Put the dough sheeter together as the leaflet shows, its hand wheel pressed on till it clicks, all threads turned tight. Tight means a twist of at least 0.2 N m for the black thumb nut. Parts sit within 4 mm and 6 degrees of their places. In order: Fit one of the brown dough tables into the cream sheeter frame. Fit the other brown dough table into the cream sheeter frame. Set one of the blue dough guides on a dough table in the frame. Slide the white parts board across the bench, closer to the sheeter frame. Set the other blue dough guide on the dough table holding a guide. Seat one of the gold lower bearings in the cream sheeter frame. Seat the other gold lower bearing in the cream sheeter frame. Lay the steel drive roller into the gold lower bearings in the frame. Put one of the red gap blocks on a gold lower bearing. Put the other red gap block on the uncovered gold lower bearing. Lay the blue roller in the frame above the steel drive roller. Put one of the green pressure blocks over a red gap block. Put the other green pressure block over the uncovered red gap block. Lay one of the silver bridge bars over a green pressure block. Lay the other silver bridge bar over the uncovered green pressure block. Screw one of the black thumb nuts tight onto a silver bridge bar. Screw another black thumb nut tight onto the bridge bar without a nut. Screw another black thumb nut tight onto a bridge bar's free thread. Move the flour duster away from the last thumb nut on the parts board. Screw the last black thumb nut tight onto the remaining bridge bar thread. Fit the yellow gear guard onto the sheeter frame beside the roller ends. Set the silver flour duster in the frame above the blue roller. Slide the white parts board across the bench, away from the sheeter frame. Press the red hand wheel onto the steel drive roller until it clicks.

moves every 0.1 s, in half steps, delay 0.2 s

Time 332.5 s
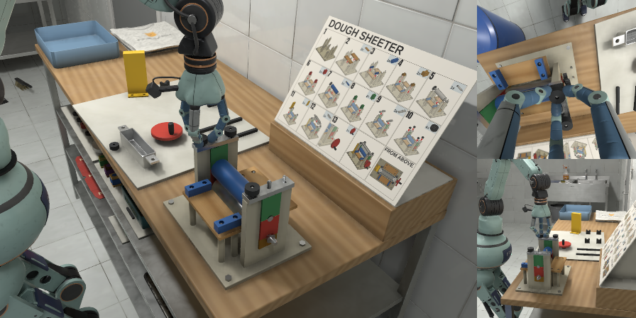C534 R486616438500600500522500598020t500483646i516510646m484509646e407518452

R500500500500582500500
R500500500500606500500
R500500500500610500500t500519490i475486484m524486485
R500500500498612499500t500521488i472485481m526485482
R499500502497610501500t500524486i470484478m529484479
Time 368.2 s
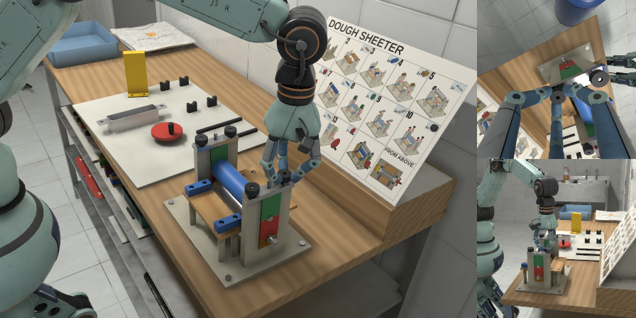C534 R526615407500600500409500542020t500484646i517510646m484509646e443532420

R500500500498616499500t500511495i484493492m514491492
R499500502500618500500t500513494i482492491m515490491
R499500502500618500500t500515493i480491489m517489490
R501500503498618499500t500516492i479490488m518489489
R501500503498618499500
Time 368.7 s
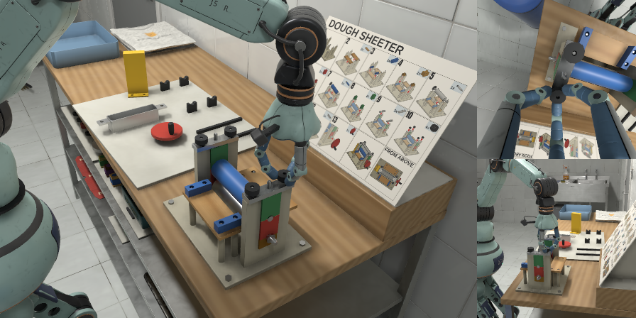C534 R526615407500600500500500600020t500483646i517509646m485509646e442532420

R501498503500618500500m517490490
R504498501500620500500
R504500501500620500500
R504500501498618499500
R504500501498618499500
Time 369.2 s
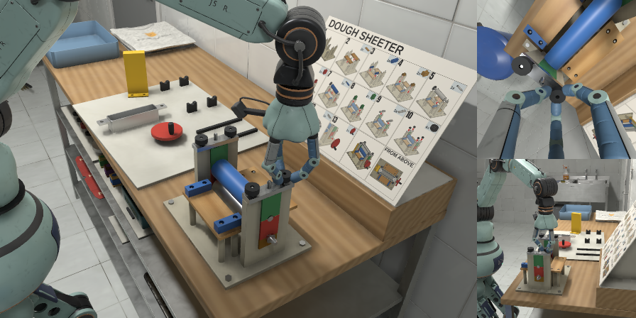C534 R525615407500600500590500544019t500483646i517508646m485507646e443532420

R504500501498620499500
R504500501498620499500i480492489m518493490
R506500500498620499500
R506500500498620499500
R504500500499618497500
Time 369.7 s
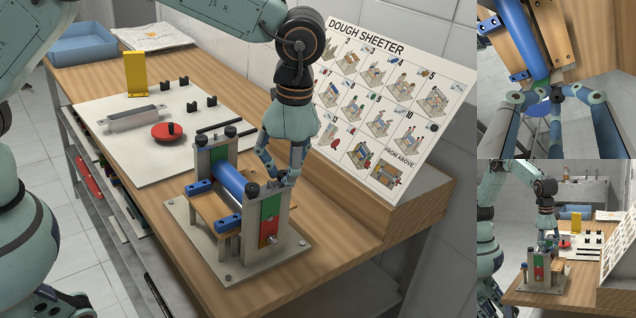C534 R525615407499600500585500448020t500483646i516509645m484507646e443532420

R505500498499618497500
R505498498498620499500i482490490m520493489
R503500497498618499500
R503500497498618499500
R503498497498618499500
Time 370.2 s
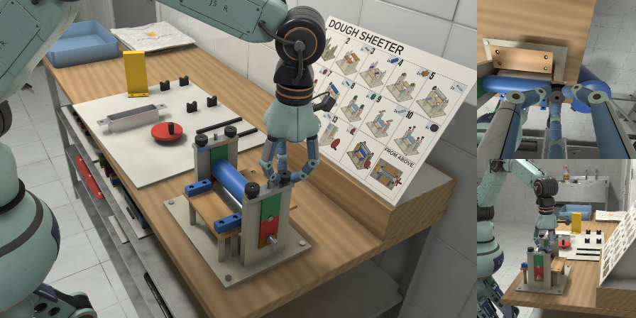C534 R526615408499600500491500400020t500483646i515509645m483508646e443532420

R501500496498618499500
R501500496498620499500
R501500496498618499500
R501500498500588500500
R499500497500542500500
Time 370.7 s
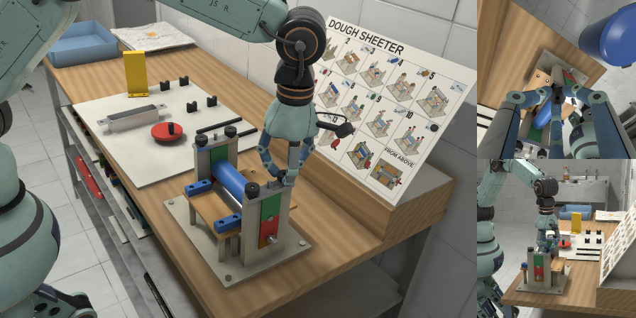C534 R526615407500600500407500463020t500484646i516510646m484509646e443532420

Rt500513493i484490491m517492491
Rt500511495i486492493m515494493
Rt500512494i485491492m516493492
Rt500506498i492496497m508496497
Rt500500499i500501500m501500500
Rt500498500i502501500m498501500
Rt500497500i503502500m497502500
Rt500498500
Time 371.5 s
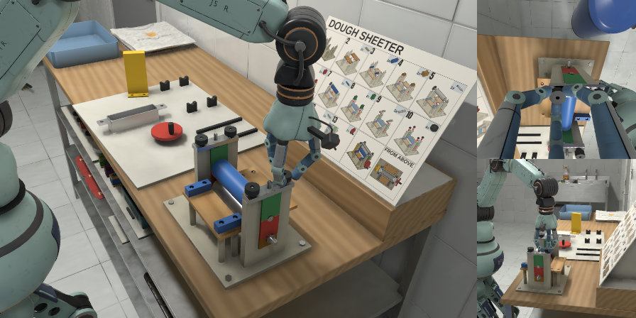C534 R526615407500600500400500492022t500482646i517510646m483510647e442532420

R500500500i501500500
Rt500498500m500500499
Rt500498500m501500500
R500494500500470500500t500498500m500501500
R500486500500422500500
R500484500500390500500t500499500i501500500m499500500
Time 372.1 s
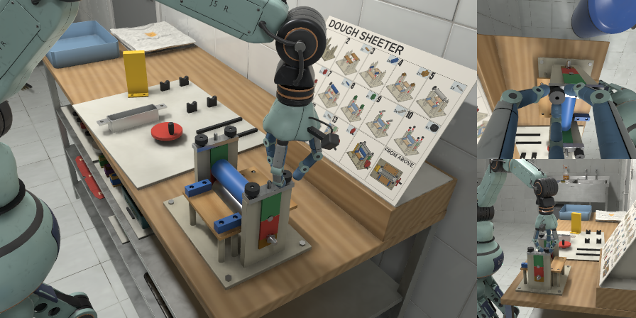C534 R526615407500600500401500489028t500478646i519511646m481511646e442532420

R500492500502382501500
R500498500502380501500
R501500498502382501500
R500500500502384501500
R500500500502382501500
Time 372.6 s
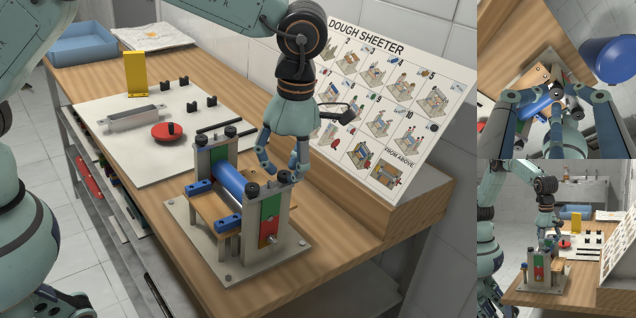C534 R526613407500600500458500409030t500477646i520511646m480511646e442531420

R500500500501380498500
R500500500501380498500
R500500500502382501500
R500500500502380501500
R500500500502380501500
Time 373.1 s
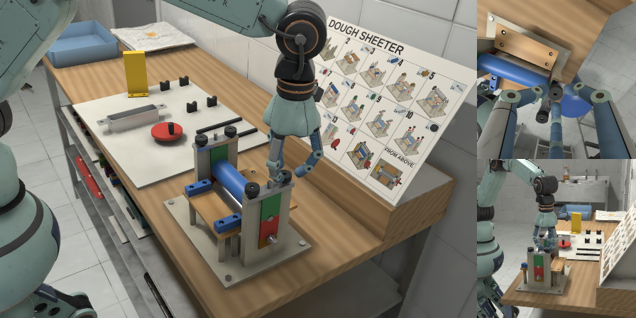C534 R526613407500600500562500422030t500477646i520511646m480511646e442531420

R500500500500382500500
R500500500500382500500
R500500500502382501500
R500500500502382501500
R500500500500380500500
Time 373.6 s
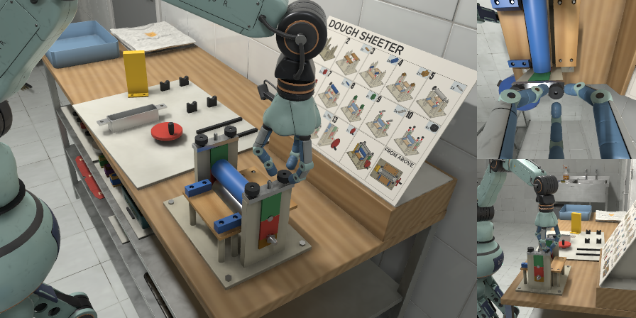C534 R526613407500600500598500521030t500477646i520511646m480511646e442531420

R500500500500380500500
R500500500502380501500
R500500500502382501500
R500500500502382501500
R500500500500382500500
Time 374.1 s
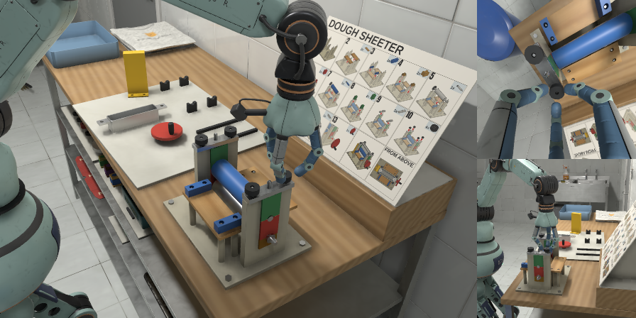C534 R526613407500600500523500597030t500477646i520511646m480511646e442531420

R500502500501382498500
R500506500502380501500
R500512500502380501500t500501500m501500500
R500514500500412500500t500505500i496498500m504498500
R500508500500462500500
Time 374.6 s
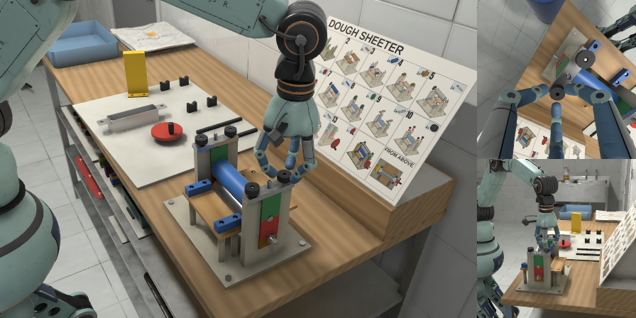C534 R526614407500600500416500555030t500477646i520511646m480511646e443532420

Rt500505500m504498500
Rt500505500i501501500m499501500
R500500500501500498500t500501500i499500500m502499500
Rt500506497i490495496m510495495
R500502500500500500500t500511494i482490491m518490491
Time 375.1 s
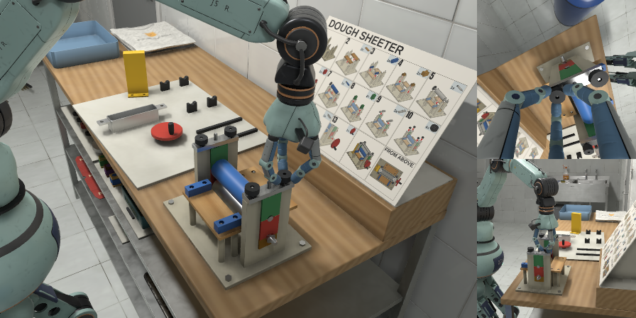C534 R526615407500600500408500540024t500483647i519511647m481511647e443532420

Rt500515492i479488488m522488487
R500500500500532500500
R500500500500578500500
R500500500498608499500m519489489
R500500500497616501500
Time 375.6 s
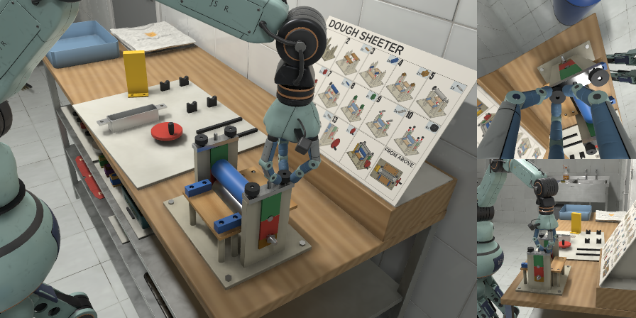C534 R526615407500600500417500555020t500484646i517509646m484509646e443532420

R500500500500618500500
R500500500500618500500
R500500500498618499500
R502500501498618499500i478492488
R502500501500618500500
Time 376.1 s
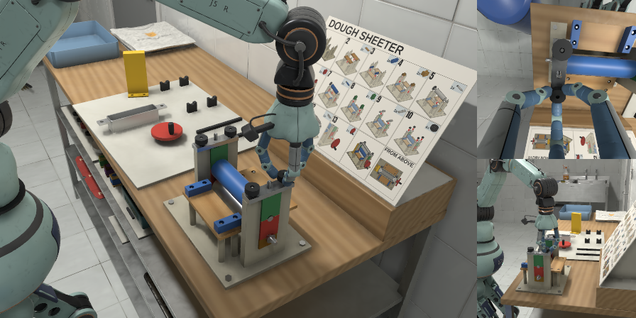C534 R526615407500600500511500599020t500484646i518508646m485509646e443532420

R502500501500620500500
R502500501498620499500
R502500501498620499500
R504500501500620500500m517490490
R504500501500618500500
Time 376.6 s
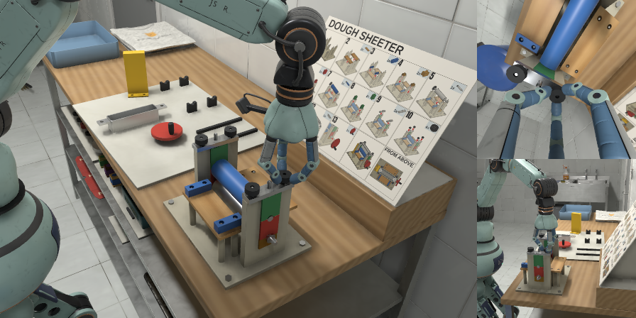C534 R525615407500600500594500534020t500483646i518508646m485508646e442532420

R504500501498616499500
R504500501498620499500
R504500500498618499500
R504500500498618499500
R504500500498620499500
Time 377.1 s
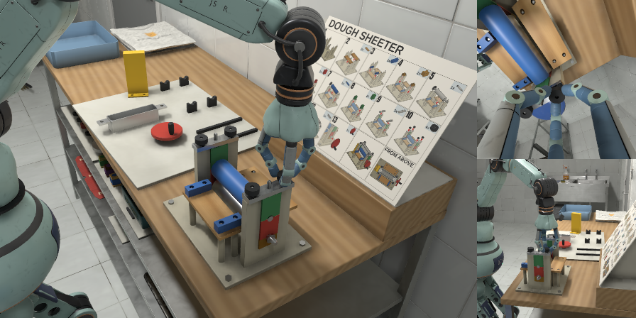C534 R525615407500600500564500423020t500483646i517508646m484508646e443532420

R505500498498618499500
R505500498498618499500
R503500497498618499500t500516492i480492490m519491489
R503500497498618499500
R503500497498618499500
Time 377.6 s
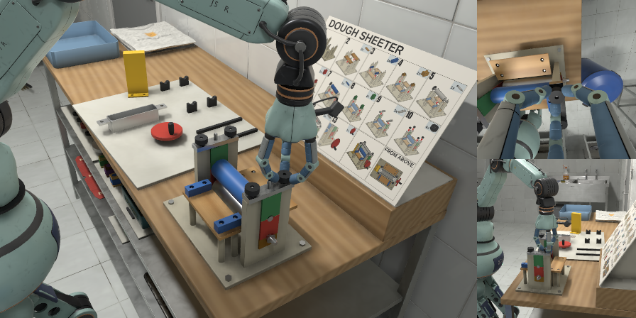C534 R526615407499600500469500405020t500483646i516509645m483508646e443532420

R501500496498620499500
R501500496498618499500
R501500498498588499500
R501500498498540499500i480490489m521491489
hold
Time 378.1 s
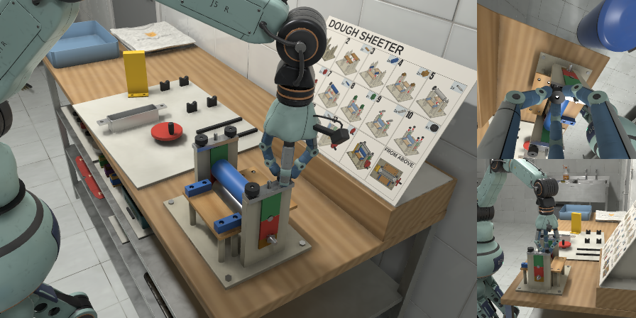C534 R526616407500600500402500482020t500484646i516510646m483508646e443532420

hold
Rt500513493i481490489m519491489
Rt500506497i490495496m510495496
Rt500499500i500500501m500500501
Rt500498500i502501500m498501500
Rt500497500i503502500m497502500
Rm498501499
Ri501501500
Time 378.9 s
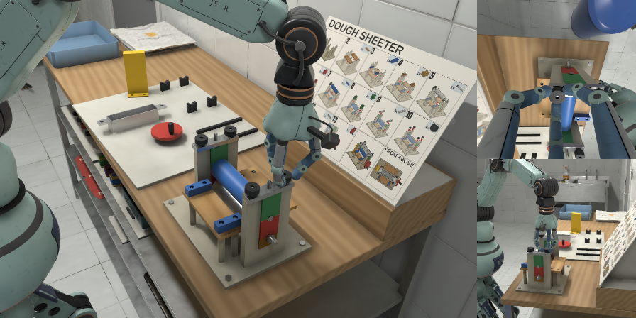C534 R526615407500600500400500492025t500481646i518511647m481510647e443532420

hold
Ri499500500
R500494500500470500500
R500486500502422501500t500498500m501500500
R500486500502390501500
R500492500502382501500i501500500
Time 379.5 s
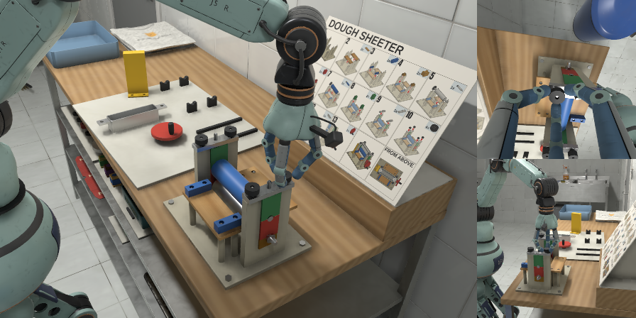C534 R526614407500600500406500465028t500480646i519511647m480511646e442532420

R500498500502382501500t500499500
R500500500503382499500
R500500500503380499500t500499501m500501500
R500500500500380500500
R500500500500382500500
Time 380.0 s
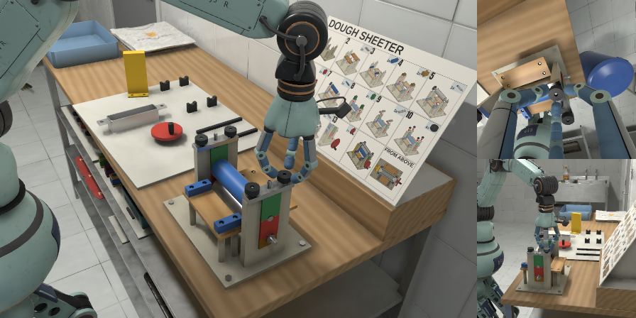C534 R526613407500600500489500401029t500478646i520511647m481511646e442531420

R500500500502382501500
R500500500502380501500
R500500500502382501500
R500500500502382501500
R500500500502380501500
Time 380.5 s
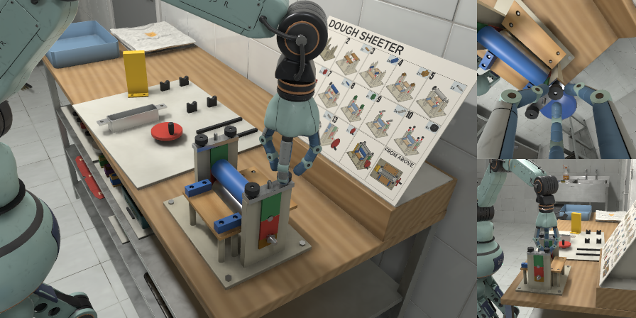C534 R526613407500600500584500446030t500477647i520511647m481512646e442531420

R500500500501380498500
R500500500501380498500
R500500500502384501500
R500500500502382501500
R501500498500382500500
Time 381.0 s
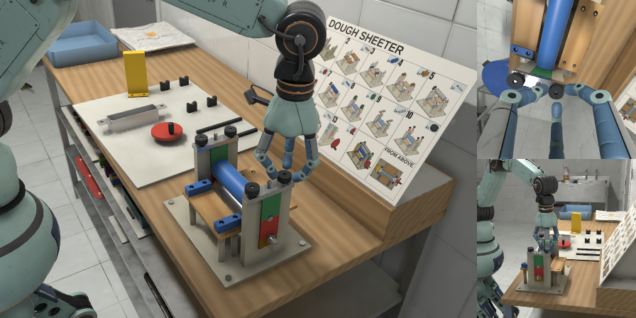C534 R526613407500600500585500552030t500477647i520511647m481512646e442531420

R500500500500382500500
R500500500500380500500
R500500500502382501500
R500500500502382501500
R500500500500382500500
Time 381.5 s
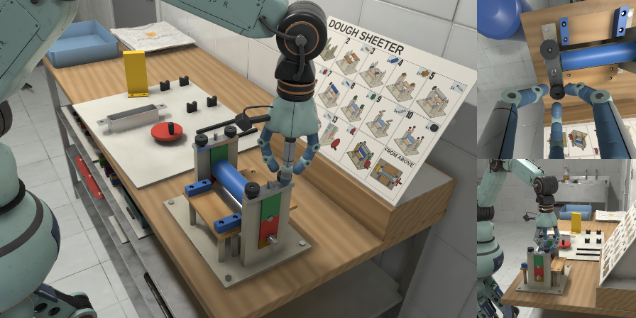C534 R526613407500600500490500600030t500477647i520511647m481512646e442531420

R500506500500380500500
R500514500502382501500t500502500i499499500m500499500
R500514500502414501500t500506500i496498500m504497500
R500508500501458498500
Rt500506499i501500500m504498500
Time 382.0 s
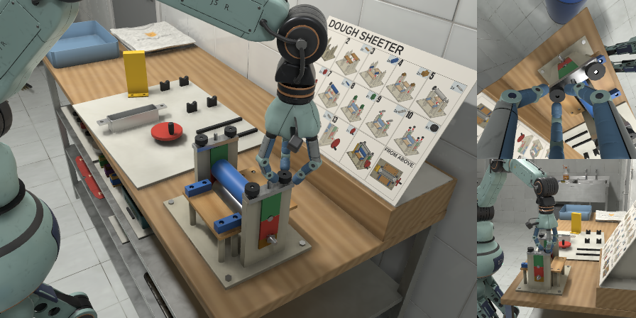C534 R526615407499600500410500544026t500479647i518511646m481511646e443532420

R500502500500500500500t500504500m500501500
Rt500507497i492495496m508496496
Rt500512494i484491492m516491491
Rt500516491i478488488m521487487
Ri480489489
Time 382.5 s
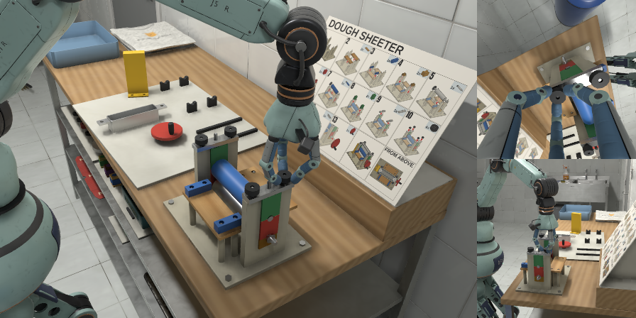C534 R526616407500600500408500539020t500484646i516509646m483510646e443532420

R500500500500532500500m520488488
R500500500500580500500
R499500502498610499500
R499500502498618499500
R501500503500616500500i479491489
R502500501500618500500
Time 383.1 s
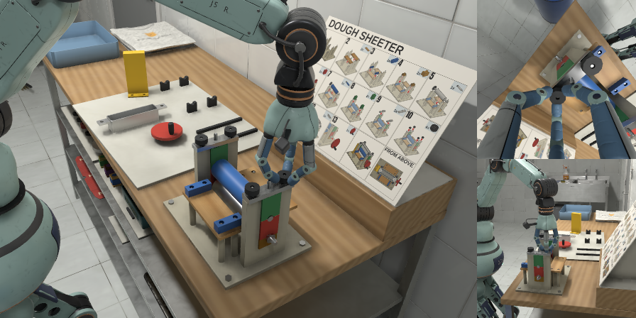C534 R526616407500600500457500590019t500484646i517508646m484510646e442532420

R502500501498620499500
R504500501498620499500
R504500501500618500500
R504500501500618500500i478493489m518488489
R504500501498618499500
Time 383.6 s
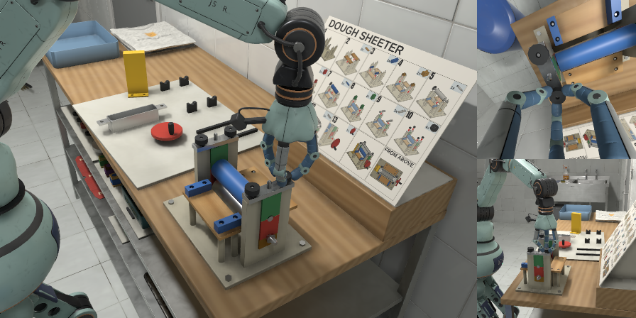C534 R525616407500600500552500585020t500484646i517508646m484510646e442532420

R506500500498620499500
R506500500498620499500
R505500498498620499500
R505500498498620499500
R505500498498618499500i480494490
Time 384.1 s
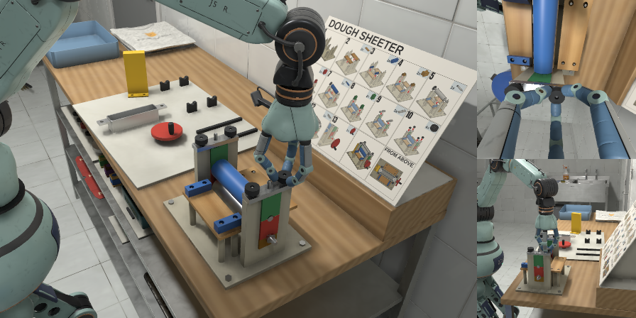C534 R525616407500600500600500490020t500483646i516508646m483508646e443532420

R503500497498620499500
R503500497498620499500
R503500497498618499500
R501500496498618499500m521491489
R501500496498618499500
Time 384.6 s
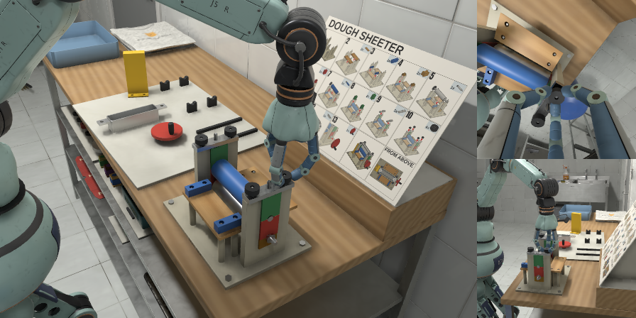C534 R526616408499600500534500406020t500483646i515509645m482508646e443532420

R501500496498618499500
R500500496498618499500
R499500497498618499500
R499500497498620499500
R499500497498618499500
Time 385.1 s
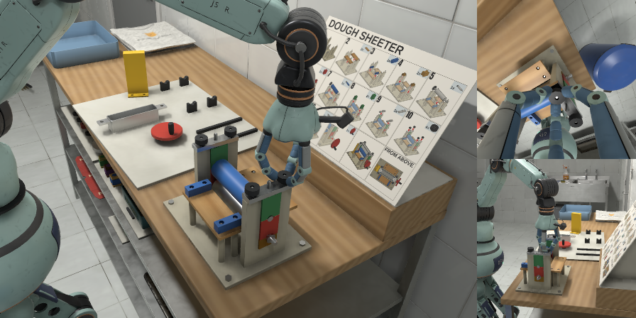C534 R526616407500600500431500427020t500484646i515509645m482508646e443532420

R500500500500586500500
R500500500500540500500
hold
hold
Rt500514493i482492491
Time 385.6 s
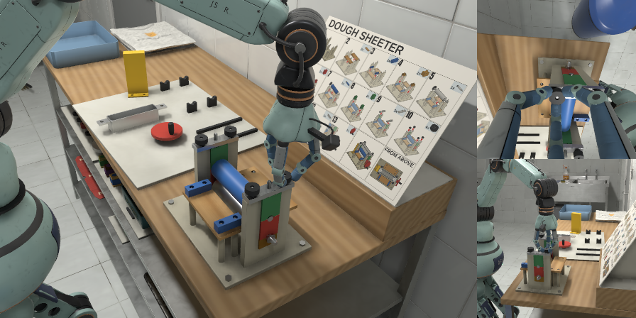C534 R526616407500600500400500492019t500484646i515510646m483509646e443532420

Rt500507497i491496496m510495496
Rt500499500i500500501m500500501
Rt500498500i502501500m498501500
Rt500496500i503502500m497502500
Rm498502499
hold
Rt500498500m501500500
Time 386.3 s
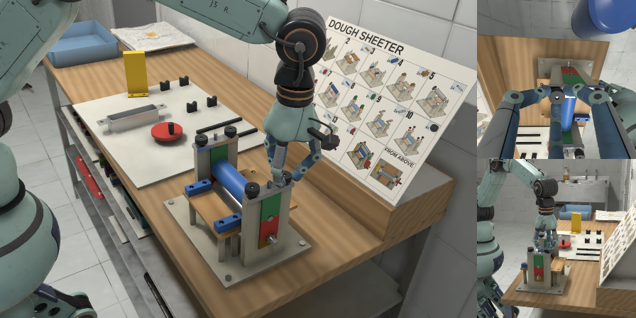C534 R526616407500600500400500492027t500480646i518511646m480511647e443532420

Rt500498500i501500500m501500500
R500494500500468500500
R500486500500422500500
R500486500500392500500t500499500i501500500
R500492500502382501500
R500498500502382501500
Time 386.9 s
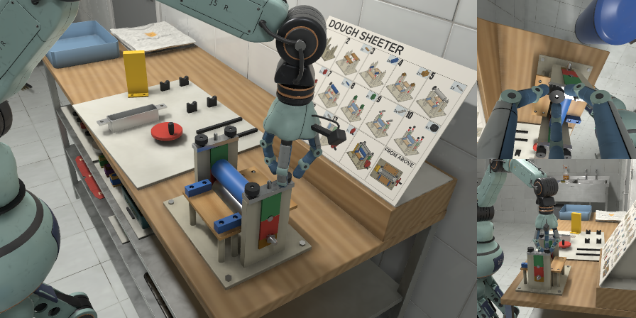C534 R526614407500600500411500455029t500478646i519512646m480511646e442531420

R500500500502382501500
R500500500500382500500
R500500500500382500500
R500500500502382501500
R500500500502382501500
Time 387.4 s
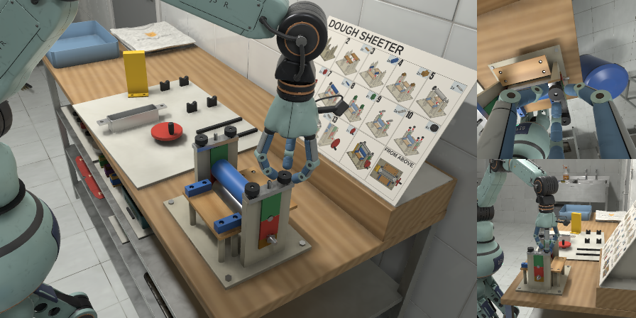C534 R526613407500600499500499400030t500477646i520512646m480511646e442531420

R501500498502382501500
R500500500502382501500
R500500500502380501500
R500500500502382501500
R500500500502384501500
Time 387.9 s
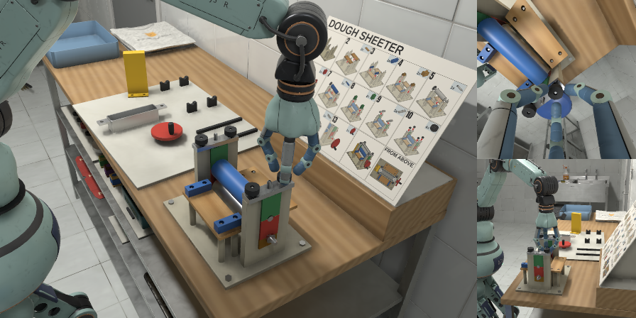C534 R526614407500600500590500456030t500477646i520512646m480511646e442531420

R500500500502384501500
R500500500501382498500
R500500500501380498500
R500506500500380500500
R500514500502382501500t500501500m501500500
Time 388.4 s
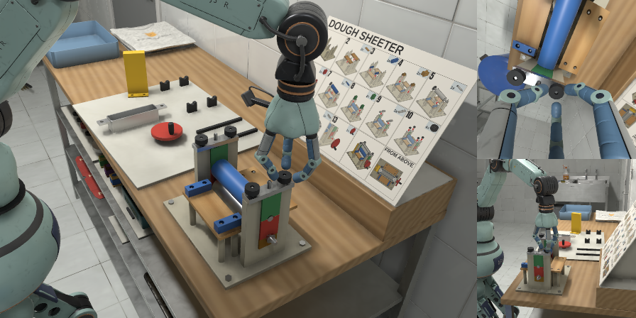C534 R526613407500600500580500560030t500477646i520512646m480511646e442531420

R500514500502412501500t500505500i496498500m504498500
R500506500500460500500
Rt500505500i496498500m504498500
Rt500505500i501500500m504498500
Rt500501499i498498499m502499499
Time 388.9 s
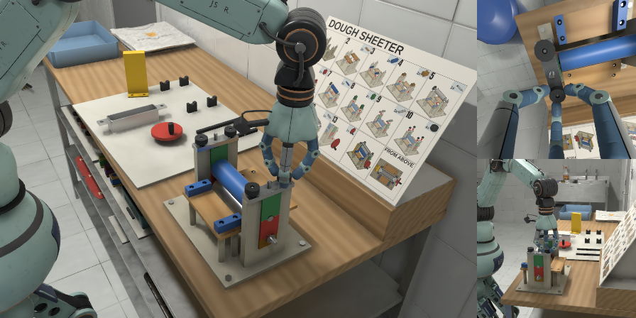C534 R526616407500600500519500598024t500481647i518511647m483510647e443532420

Rt500511494i485491492m514492492
Rt500517490i476485485m522487485
Rt500517491i477486486
R500500500500528500500m521488487
R500500500500574500500
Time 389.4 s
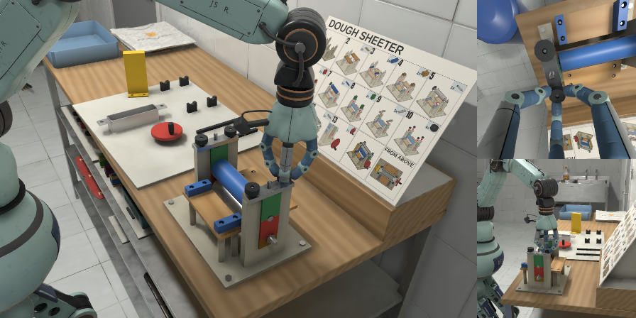C534 R526616407500600500520500598020t500483646i516510646m485509646e443532420

R500500500498602499500
R500500500498610499500t500518491i477486486m521487487
R500500500500612500500t500520489i474485483m524485484
R502500501500612500500t500523487i471484480m526484481
R501500503500612500500t500524486i470483479m527483480
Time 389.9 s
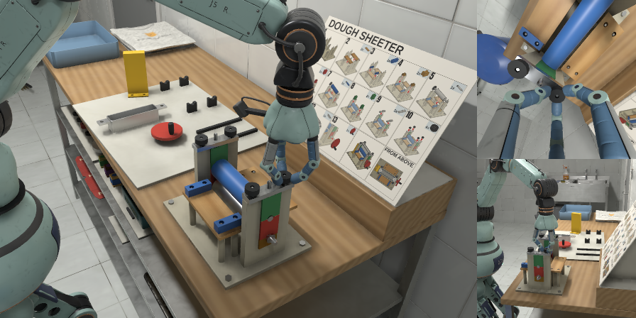C534 R526616407500600500588500547019t500483646i517510646m486509646e443532420

R501498503498610499500
R502498501498610499500
R502498501498612499500
R504498501500612500500
R504498501500612500500
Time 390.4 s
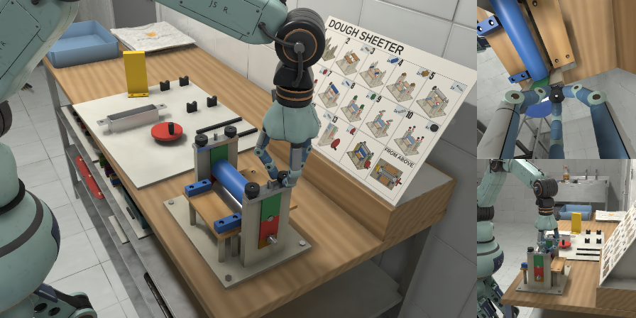C534 R525616407500600500585500447019t500482646i515510646m486508646e442532420

R504498501498596499500i473482480m528483479
R504498500498568499500
R504498500498552499500
R504498500499546497500
R504498500501544498500
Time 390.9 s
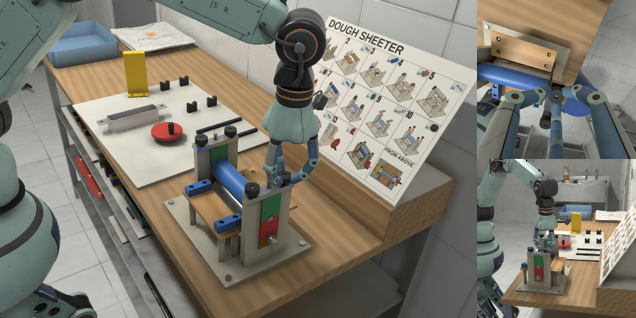C534 R525616407499600500519500402019t500482646i515509646m486509646e443532420

R504498500500546500500
R506500500498540499500m525479480
R506500500499528497500i470486479m522478480
R506500500501518498500
R507500498501516498500m521476480
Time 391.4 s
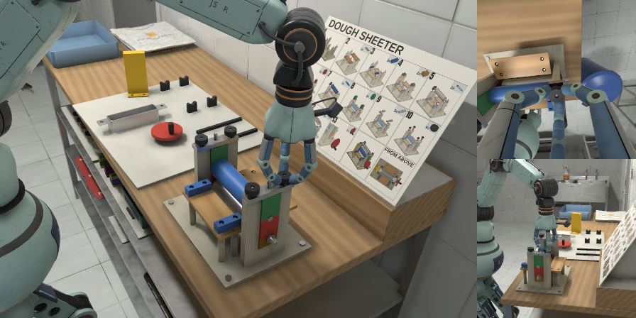C534 R525616407499600500488499401019t500482646i517507646m489512645e443532420

R507500498501516498500
R507500498501518498500
R507500498498518499500i469487480m522476480
R506498500498516499500
R504498500501516498500
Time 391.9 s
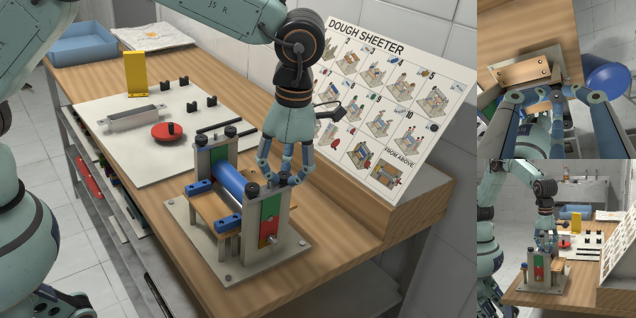C534 R525616407499600500473500404019t500482646i516508646m487510646e443532420

R505500498501516498500
R505500498500516500500i471486480m523476479
R504498500498516499500
R504498500498524499500
R505500498500536500500
